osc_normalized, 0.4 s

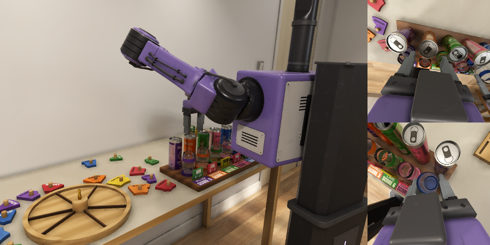R 424 -132 122, 33 48 -81, 82 -58 -1, 51. L 420 120 172, 0 1 -100, 25 -97 -1, 66. Base. Camera -474 677 466, 84 -48 -25, -49 -87 4

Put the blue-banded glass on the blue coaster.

[-0.001, 0.000, -0.061, 0.000, 0.000, 0.000, 0.04, 0.000, 0.000, 0.000, 0.000, 0.000, 0.000, -0.41, 0.000, 0.000, 0.000]
